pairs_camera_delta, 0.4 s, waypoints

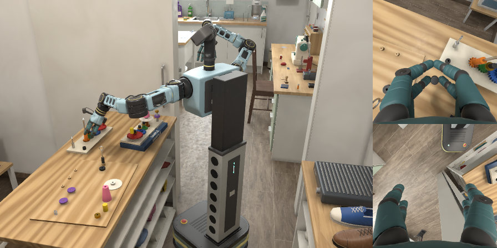R 140 -456 2288, 1 90 43, -74 30 -60, 112, tips 19 -66 131, 19 66 131, -19 66 131, -19 -66 131. L -534 51 1830, -52 81 27, -19 -42 89, 0, tips 19 4 131, 19 -9 130, -19 -15 131, -19 15 131. Base. Camera 979, -1 -90 -43

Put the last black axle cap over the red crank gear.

R: position x=+0 y=+0 z=+0 | L: position x=-29 y=-94 z=+142 rotation rx=+0.3 ry=+5.3 rz=+2.6 thumb thumb_x=+0 thumb_y=-3 thumb_z=-1 index index_x=+0 index_y=+3 index_z=-1 middle middle_x=+0 middle_y=+6 middle_z=-2 ring ring_x=+0 ring_y=-5 ring_z=-1 | base forward=+0 left=+0 turn_left=+0.0
